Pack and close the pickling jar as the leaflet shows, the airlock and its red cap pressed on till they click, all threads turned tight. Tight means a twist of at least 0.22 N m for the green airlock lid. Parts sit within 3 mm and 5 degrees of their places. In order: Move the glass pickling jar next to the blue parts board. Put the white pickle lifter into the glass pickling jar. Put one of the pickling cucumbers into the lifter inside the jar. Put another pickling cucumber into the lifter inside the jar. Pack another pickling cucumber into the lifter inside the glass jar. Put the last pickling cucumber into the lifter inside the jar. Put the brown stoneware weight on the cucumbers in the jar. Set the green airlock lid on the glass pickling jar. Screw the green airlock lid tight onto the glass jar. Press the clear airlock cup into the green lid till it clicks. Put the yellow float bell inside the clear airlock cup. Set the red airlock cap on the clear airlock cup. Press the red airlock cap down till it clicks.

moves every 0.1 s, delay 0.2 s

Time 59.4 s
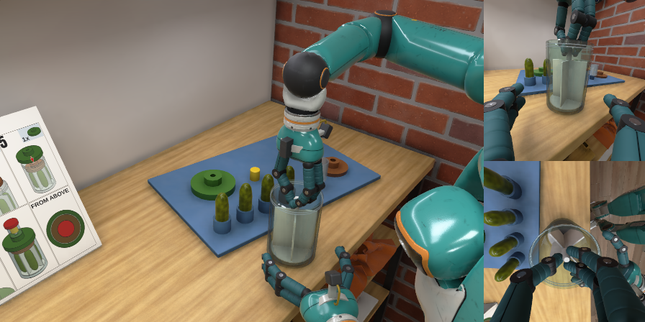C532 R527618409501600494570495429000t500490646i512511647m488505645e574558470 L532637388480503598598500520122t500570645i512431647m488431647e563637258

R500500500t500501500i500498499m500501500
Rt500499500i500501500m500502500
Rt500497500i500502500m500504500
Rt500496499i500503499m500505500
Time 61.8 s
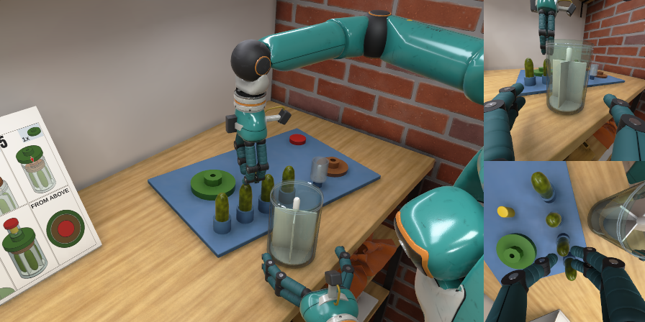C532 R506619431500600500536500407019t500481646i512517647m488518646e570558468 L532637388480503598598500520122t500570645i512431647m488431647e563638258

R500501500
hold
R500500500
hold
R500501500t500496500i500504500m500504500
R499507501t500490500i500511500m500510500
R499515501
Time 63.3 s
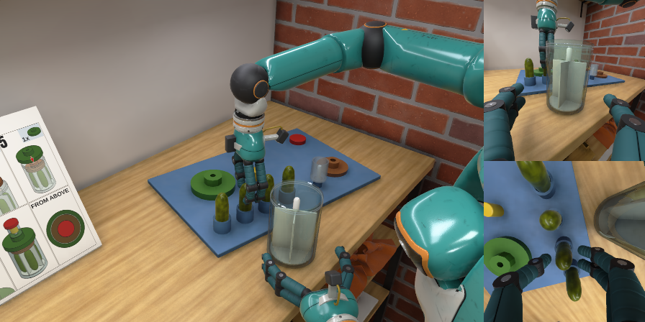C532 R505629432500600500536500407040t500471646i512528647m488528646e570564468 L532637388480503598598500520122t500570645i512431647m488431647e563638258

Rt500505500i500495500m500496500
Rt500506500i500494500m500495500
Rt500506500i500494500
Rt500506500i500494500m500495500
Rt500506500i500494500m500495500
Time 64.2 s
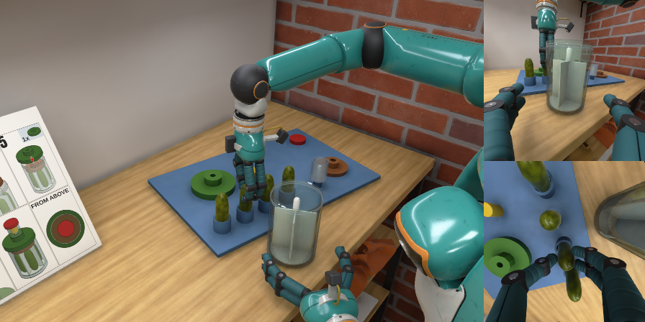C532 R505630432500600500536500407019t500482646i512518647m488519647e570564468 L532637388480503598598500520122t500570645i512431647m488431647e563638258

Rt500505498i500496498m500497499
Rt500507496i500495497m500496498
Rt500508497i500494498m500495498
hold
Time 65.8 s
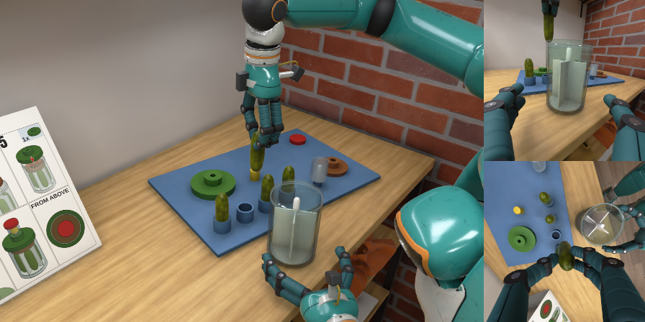C532 R512592421500600500550500413016t500484646i512517647m488518646e570546466 L532637388480503598598500520122t500570645i512431647m488431647e563637258

R523501469500488500500
R516505477499493499500e495498496
R510507485
R505505493
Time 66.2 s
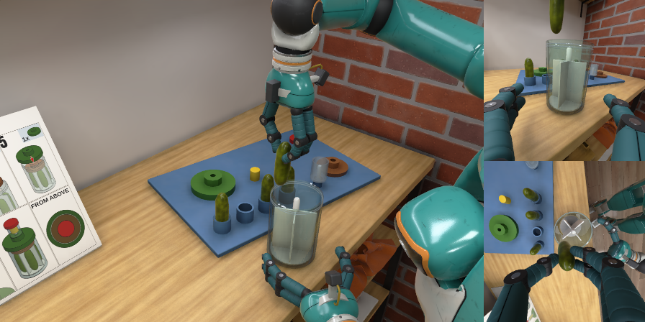C532 R521592407500600501565501424016t500484646i512517647m488518646e567545464 L532637388480503598598500520122t500570645i512431647m488431647e563638258

hold
hold
R500500500
hold
hold
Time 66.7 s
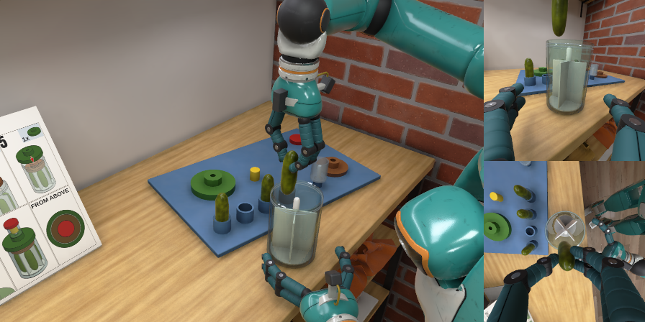C532 R523594405501600500565500424016t500484646i512517647m488518646e566545464 L532637388480503598598500520122t500570645i512431647m488431647e563637258

R501507502496500501500
R501514503493500502500
R501521503494500501500
R500525501
R500525500499500500500
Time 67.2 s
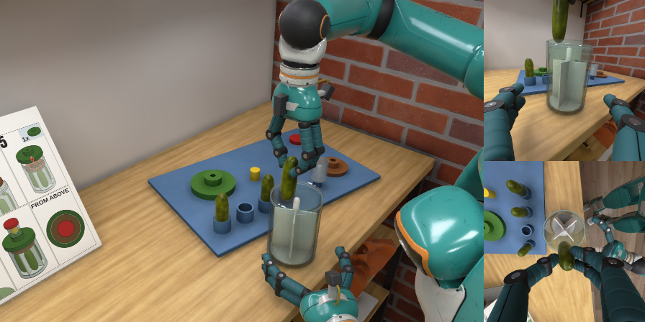C532 R523599406499600493565496424016t500484646i512517647m488518646e570549467 L532637388480503598598500520122t500570645i512431647m488431647e563637258

R500521500
R500518500
R501515500
R500508500
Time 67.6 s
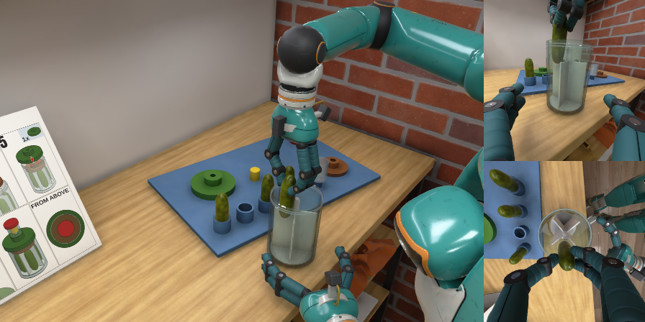C532 R523609406499600493565495424016t500484646i512517647m488518646e571555468 L532637388480503598598500520122t500570645i512431647m488431647e563637258

R500503500
hold
hold
Rt500505499i500495499m500496499
Rt500502500i500498500m500499500
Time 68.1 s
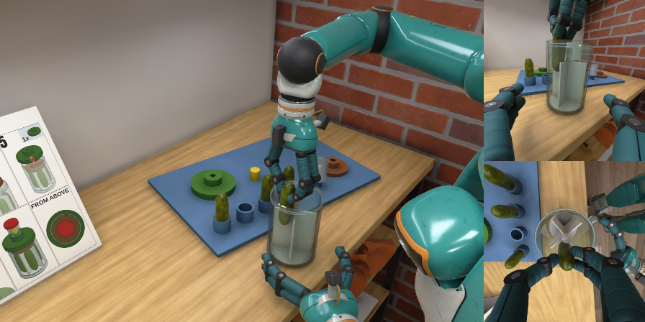C532 R523611406499600493565495424016t500484646i512517647m488518646e571556468 L532637388480503598598500520122t500570645i512431647m488431647e563637258

Rt500499500i500501500m500501500
Rt500498500i500502500m500502500
Rt500497499i500504499m500503499
Rt500496500i500505500m500505500
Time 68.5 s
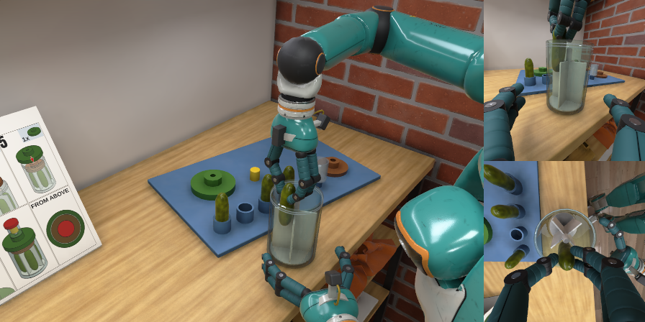C532 R523611406499600493565495424019t500483646i512518647m488519647e571556468 L532637388480503598598500520122t500570645i512431647m488431647e563637258

Rt500489500i500510500m500510500
Ri500508500m500507501
Rm500504500
hold
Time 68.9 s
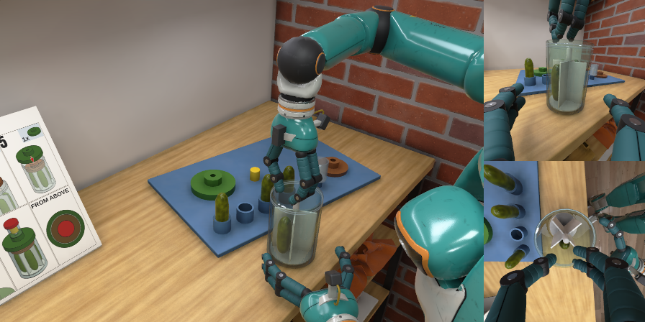C532 R523611406499600493565495424033t500475646i512525647m488526647e571556468 L532637388480503598598500520122t500570645i512431647m488431647e563637258

R500498500
R500490500
R500481502
R498479510500504500500
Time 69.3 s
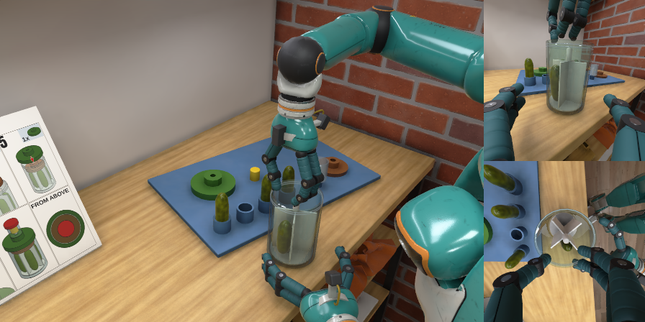C532 R523610406499600493565495424040t500471646i512528647m488528647e571555468 L532637388480503598598500520122t500570645i512431647m488431647e563637258

R496484521501509499500
R493499534502515499500
R491514545503520499500
R491522549503522498500
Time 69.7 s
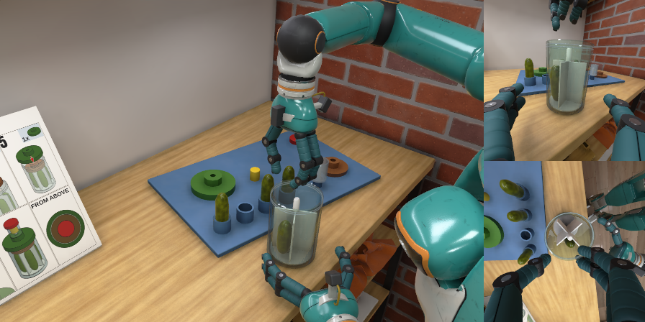C532 R522603412499600494558496419040t500471646i512528647m488528647e575551470 L532637388480503598598500520122t500570645i512431647m488431647e563637258

R491522547503521499500e516502508
R491519540503518500500
R493517532503515500500
R496516520502509500500
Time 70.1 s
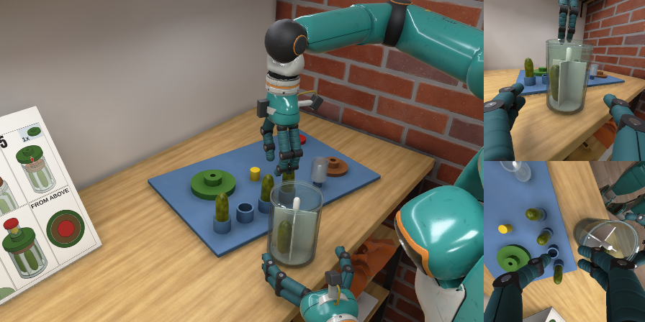C532 R519612433499600498530498405040t500471646i512528647m488528647e583553474 L532637388480503598598500520122t500570645i512431647m488431647e563638258

R499516509
R499510502500501500500
hold
hold
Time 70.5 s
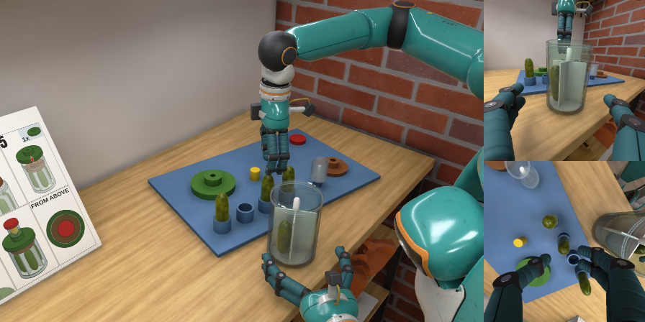C532 R518618441500600500519500402040t500471646i512528647m488528647e584555474 L532637388480503598598500520122t500570645i512431647m488431647e563638258

hold
hold
R500507500
R500515500
R500519500
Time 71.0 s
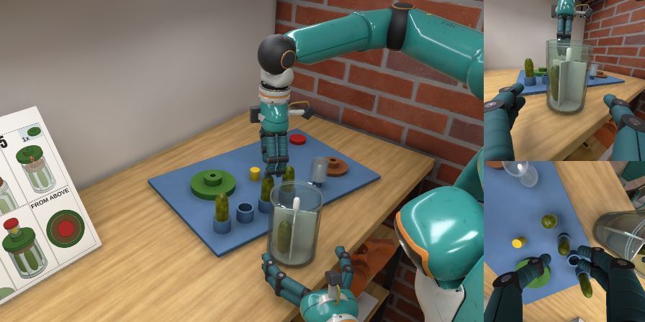C532 R517619440500600500519500402040t500471646i512528647m488528647e584556474 L532637388480503598598500520122t500570645i512431647m488431647e563638258

R499518500
R500517500
R500514500
R500508500
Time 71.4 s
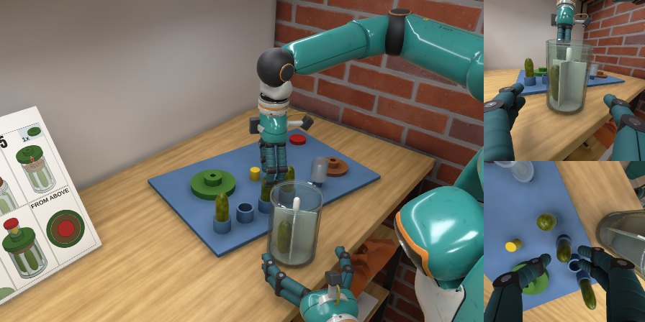C532 R517627440500600500519500402040t500471646i512528647m488528647e583560474 L532637388480503598598500520122t500570645i512431647m488431647e563638258

hold
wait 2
Rt500506500i500494500m500495500
hold
Rt500506499m500495500
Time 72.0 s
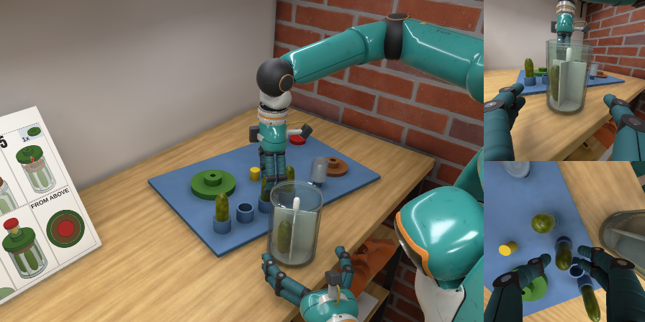C532 R517629440500600500519500402040t500471646i512528647m488528647e583561474 L532637388480503598598500520122t500570645i512431647m488431647e563638258

Rt500506500i500494500m500495500
Rt500506500i500494500m500495500
Rt500505500i500494500m500495500
Rt500506500i500494500m500495500
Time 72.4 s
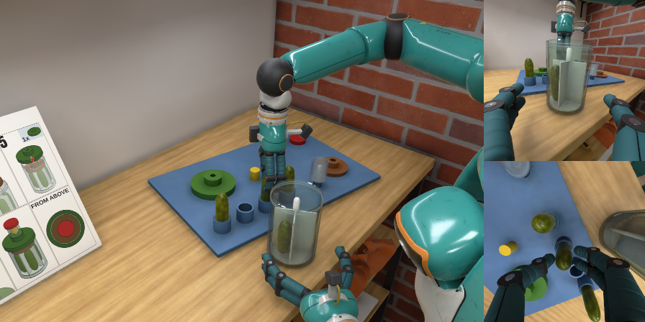C532 R517629440500600500519500402025t500479646i512521647m488522647e583561474 L532637388480503598598500520122t500570645i512431647m488431647e563638258

Rt500506500i500494500m500495500
Rt500502499i500498499m500499500
Rt500505497i500496498m500497498
Rt500506497m500496498
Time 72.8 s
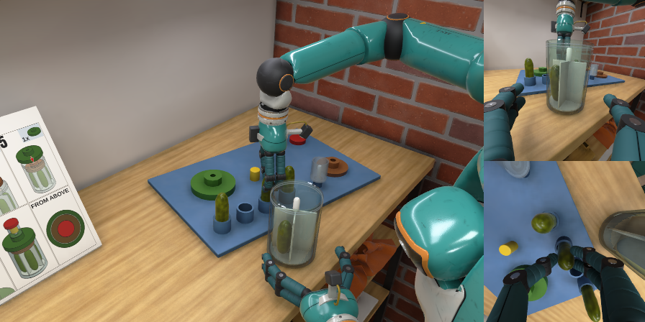C532 R517629440500600500519500402018t500483647i512516648m488518647e583561474 L532637388480503598598500520122t500570645i512431647m488431647e563638258

Rt500507497i500495498m500495498
hold
hold
R500489500t500506498
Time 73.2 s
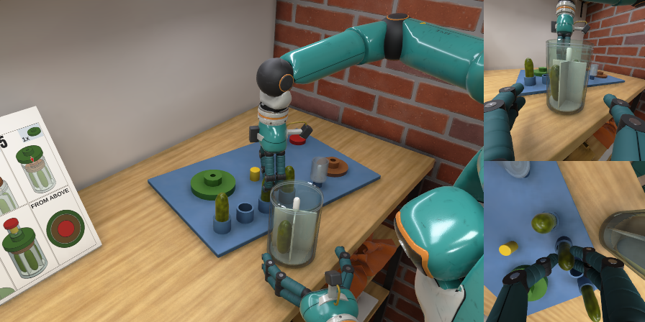C532 R517629441500600500519500402017t500483645i512516647m488518646e583561474 L532637388480503598598500520122t500570645i512431647m488431647e563638258

R500476500
R501463497
R502455494500501499500
R503447490500502499500e499475498
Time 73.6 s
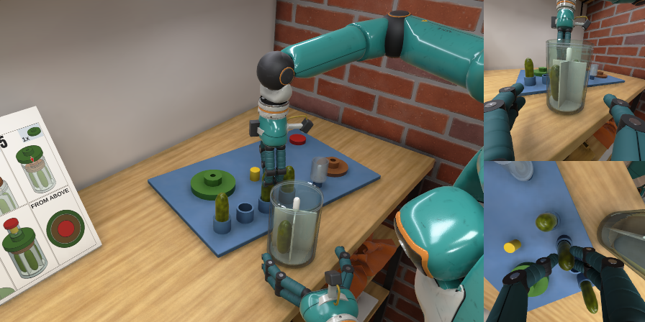C532 R517623440500600500519500402017t500484645i512516647m488518646e583557474 L532637388480503598598500520122t500570645i512431647m488431647e563638258

R505446484500504500500e497474496
R509457469500507500500
R513473456500510499500
R513480457500509499500
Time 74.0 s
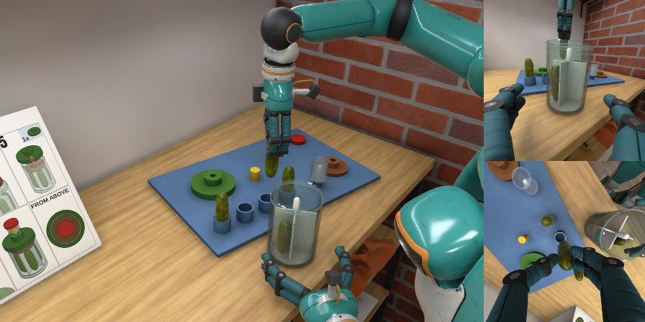C532 R519601434499600500514500401017t500484645i512516647m488518646e582547473 L532637388480503598598500520122t500570645i512431647m488431647e563637258

R510481465500507500500
R508491474
R506502481
R503505490
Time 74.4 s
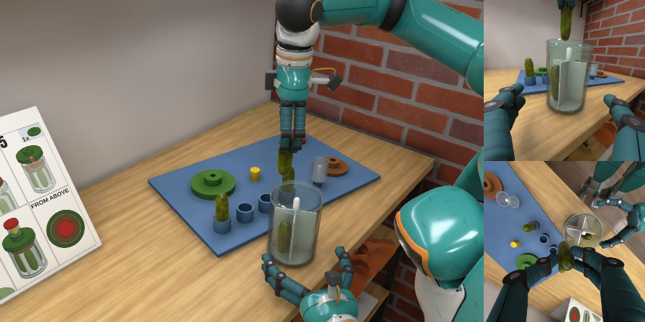C532 R523592417500600500502500400017t500484645i512516647m488518646e575544469 L532637388480503598598500520122t500570645i512431647m488431647e563637258

hold
hold
hold
R500500501500501500500
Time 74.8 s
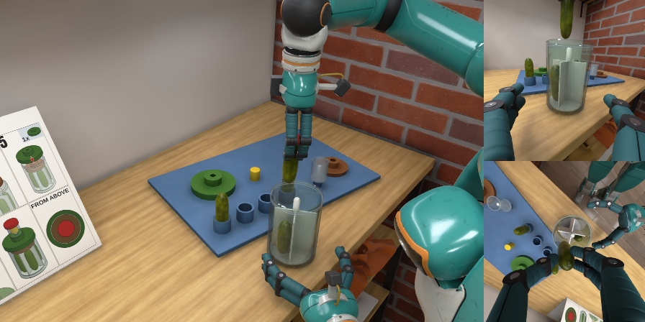C532 R524593414500600500502500400017t500484645i512516647m488518646e573545468 L532637388480503598598500520122t500570645i512431647m488431647e563638258

hold
R500500500
hold
R500501500
R502508500499500502500
R505517500499500503500
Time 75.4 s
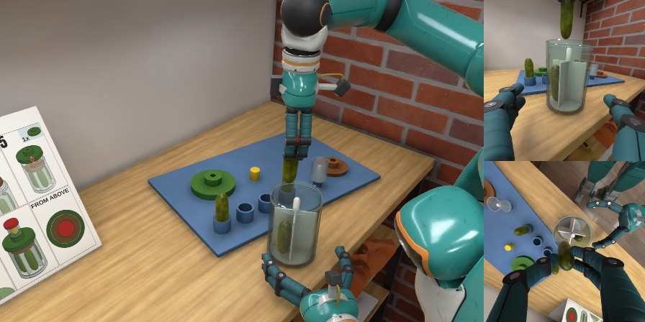C532 R524594414500600500501500400017t500484645i512516647m488518646e574545469 L532637388480503598598500520122t500570645i512431647m488431647e563637258

R504523501
R502525500500500501500
R500523500
R500519500e501506501
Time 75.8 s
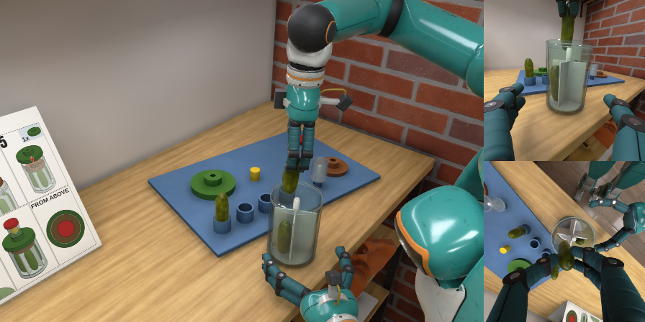C532 R526603414497600499501499400017t500484645i512516647m488518646e576549470 L532637388480503598598500520122t500570645i512431647m488431647e563637258

R500516500
R500514500
R500509500
hold
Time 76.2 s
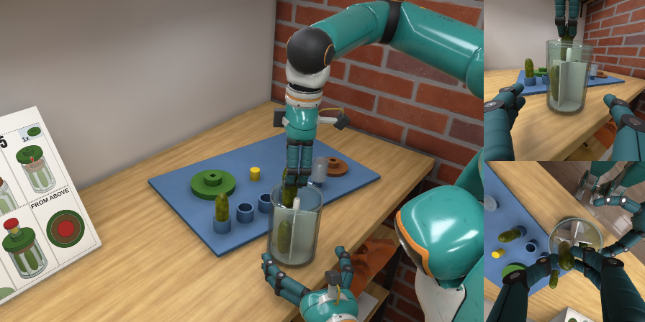C532 R526610414497600500501500400017t500484645i512516647m488518646e576552471 L532637388480503598598500520122t500570645i512431647m488431647e563637258

hold
Rt500504499i500496499m500496499
Rt500501500i500499500m500499500
Rt500499500i500501500m500501500
Rt500498500i500502500m500502500
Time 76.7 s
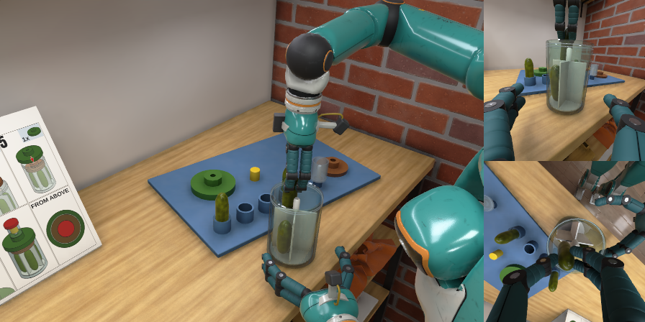C532 R526611414497600499502499400017t500483646i512516647m488518646e576552471 L532637388480503598598500520122t500570645i512431647m488431647e563637258

Rt500497500i500504500m500504500
Rt500496500i500505500m500505500
Rt500490500i500510500m500509500
Rm500506500
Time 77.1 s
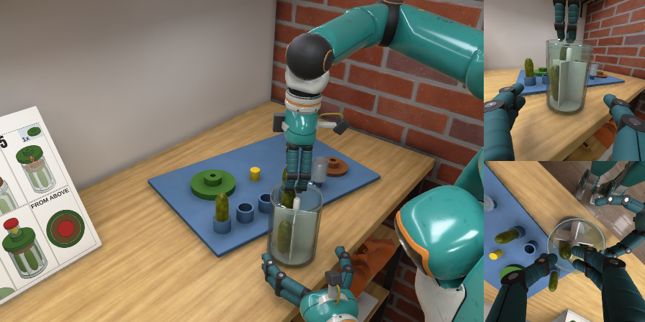C532 R526611414497600499501499400024t500480646i512520647m488522647e576552471 L532637388480503598598500520122t500570645i512431647m488431647e563637258

hold
hold
R500498500
R500490500
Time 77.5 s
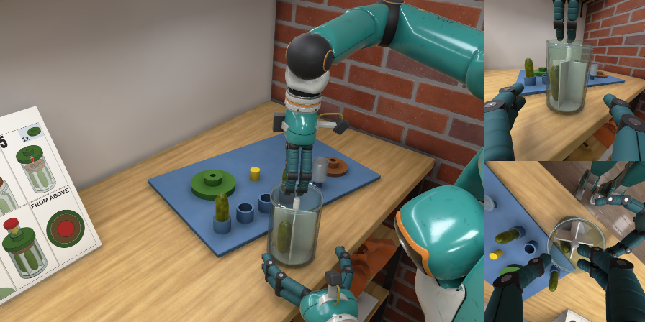C532 R526611414497600499501499400040t500471646i512528647m488527647e576552471 L532637388480503598598500520122t500570645i512431647m488431647e563637258

R499481500
R491479502500502500500
R481484505500506500500
R467499508500510499500
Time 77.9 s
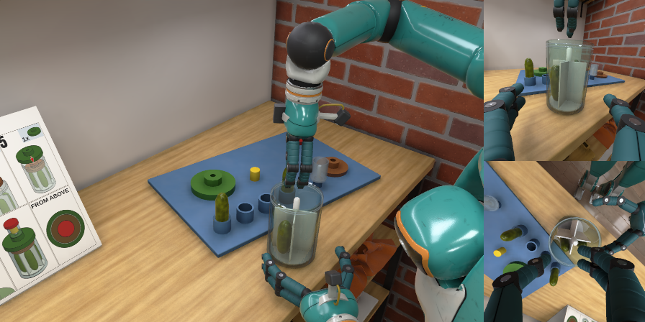C532 R524604414497600499500499400040t500471646i512528647m488528647e575550470 L532637388480503598598500520122t500570645i512431647m488431647e563637258

R456515510500513498500
R451523511500515499500
R453522510500515500500
R460520509500512500500e479509484
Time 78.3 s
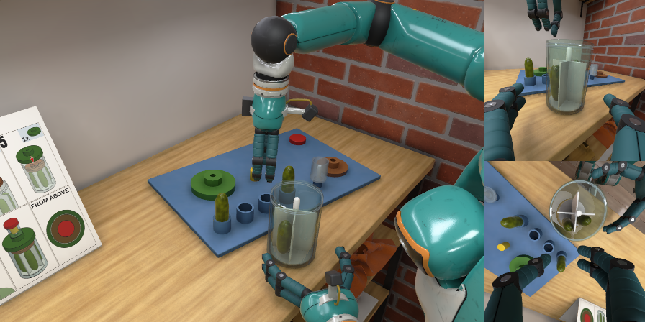C532 R507608419499600499482499402040t500471646i512528647m488528647e566553465 L532637388480503598598500520122t500570645i512431647m488431647e563637258

R468519508501510500500
R481517505501506500500
R491515502500503500500
R497509500
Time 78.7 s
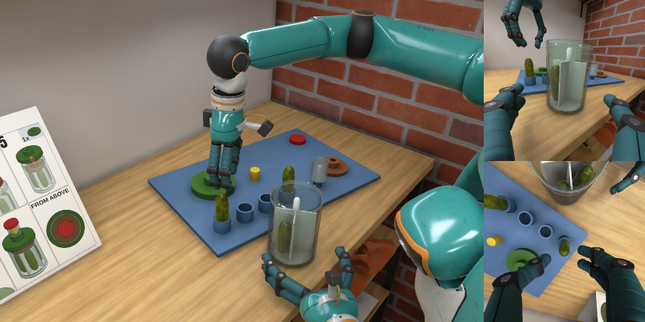C532 R494616422500600500468500405040t500471646i512528647m488528647e559557459 L532637388480503598598500520122t500570645i512431647m488431647e563637258

hold
R500500500
hold
hold
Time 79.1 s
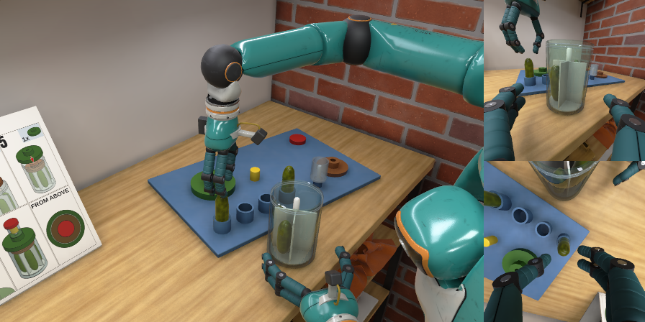C532 R493618423500600500467500406040t500471646i512528647m488528647e558559459 L532637388480503598598500520122t500570645i512431647m488431647e563637258

R500508501
R499516501500500501500
R499520501
R499519500
R500517500
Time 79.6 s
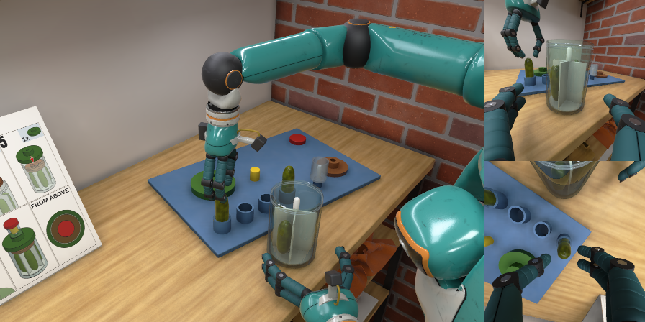C532 R493624423499600500467499406040t500471646i512528647m488528647e558561459 L532637388480503598598500520122t500570645i512431647m488431647e563637258

R500514500
R500509500
hold
hold
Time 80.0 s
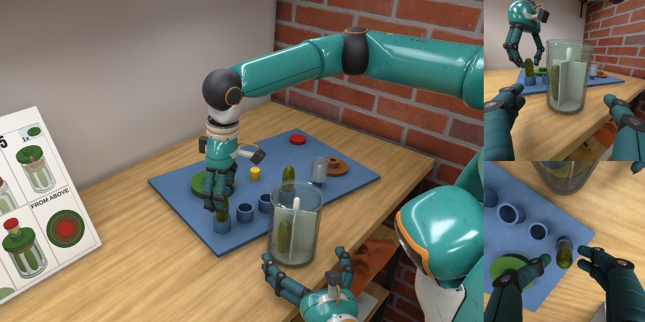C532 R493630423499600500467499405040t500471646i512528647m488528647e558565459 L532637388480503598598500520122t500570645i512431647m488431647e563637258

hold
Rt500506500i500494500m500495500
hold
Rt500506500i500494500m500495500
Rt500506500i500494500m500495500
Rt500506500i500494500m500495500
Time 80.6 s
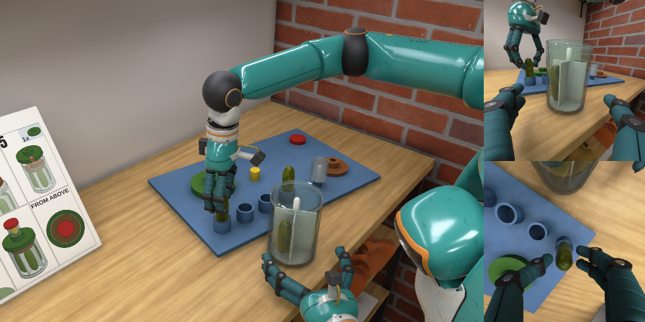C532 R493630423499600500467499406031t500476646i512524647m488524647e558565459 L532637388480503598598500520122t500570645i512431647m488431647e563637258

Rt500506500i500494500m500495500
Rt500506500i500494500m500495500
Rt500500499i500494500m500500499
Rt500504499i500497499m500497499
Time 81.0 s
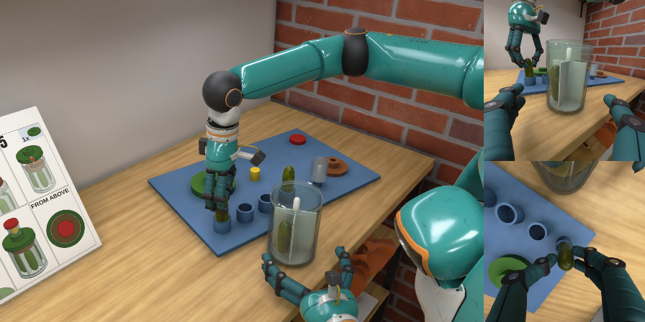C532 R493630423499600500467499406020t500482646i512517647m488520647e558565459 L532637388480503598598500520122t500570645i512431647m488431647e563637258

Rt500507497i500496498m500495498
Ri500498498m500496499
Rt500505498
hold
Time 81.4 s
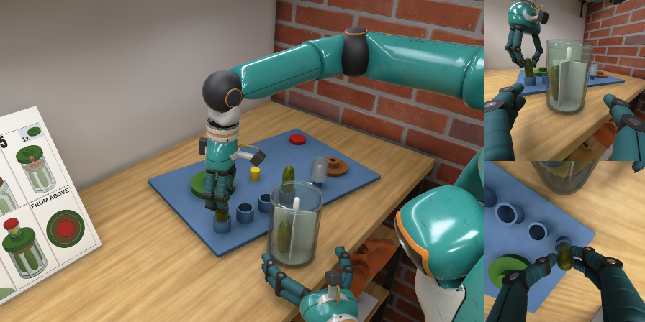C532 R493630423499600500467499406018t500482646i512516647m488519647e558565459 L532637388480503598598500520122t500570645i512431647m488431647e563637258

hold
R500488500
R501474500i500496499
R503460498500498500500t500505498
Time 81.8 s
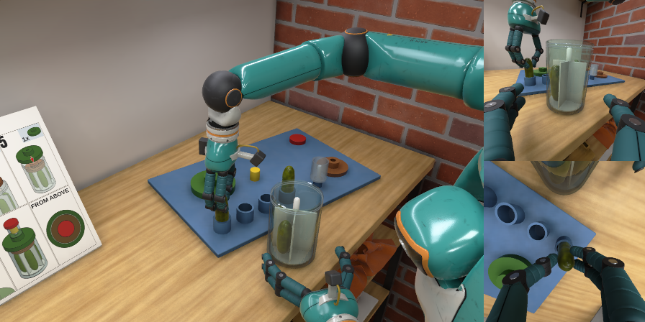C532 R493630423499600500467499406018t500483646i512516647m488519647e558564459 L532637388480503598598500520122t500570645i512431647m488431647e563637258

R508453496501496500500e502474503
R511445494501495500500e504469503
R516443493500493499500e506470503
R526449488500489499500t500506499m500495499
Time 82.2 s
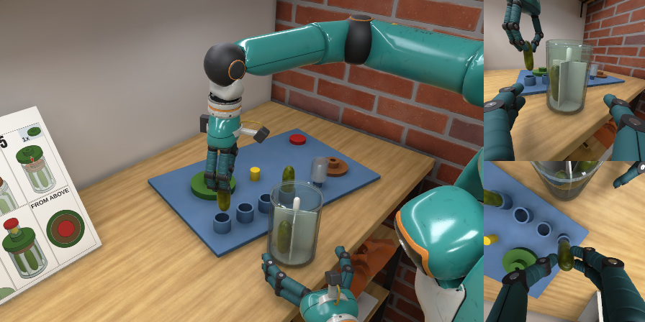C532 R495611422498600500471500404018t500483645i512516647m488519647e560553460 L532637388480503598598500520122t500570645i512431647m488431647e563638258

R538461482500484499500t500506498
R547478477500479499500
R552492475500477499500
R549500477500480499500
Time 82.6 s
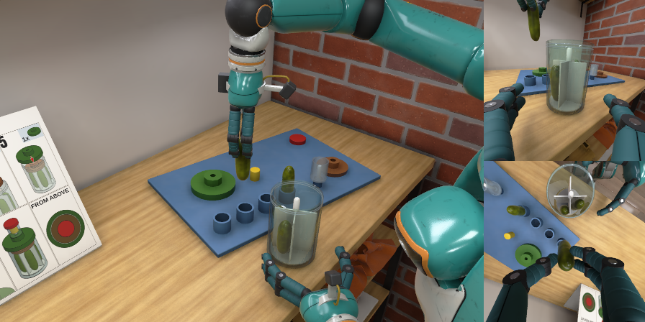C532 R508592415499600500490500401018t500483646i512516647m488519647e565545463 L532637388480503598598500520122t500570645i512431647m488431647e563638258

R542502480500484499500
R531506485500490499500e505498503
R520508490
R510506495
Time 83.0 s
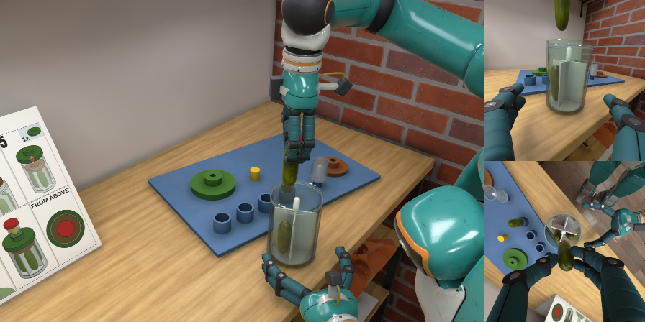C532 R527592405499600501517501402018t500483645i512516647m488519647e569544466 L532637388480503598598500520122t500570645i512431647m488431647e563638258

R503502498499500499500
R500500500
hold
hold
